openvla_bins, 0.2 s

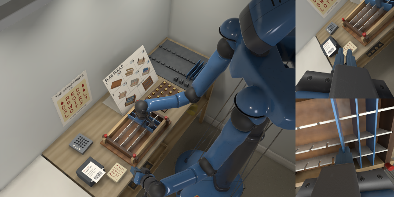R -27 167 1776, 5 54 84, 59 -70 41, 3. L -68 359 1405, -48 -18 85, 82 25 52, 10. Base. Camera 1580, 2 -62 -79

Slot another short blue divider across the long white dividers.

128 128 130 118 123 133 1 128 128 128 128 128 128 27 128 128 128
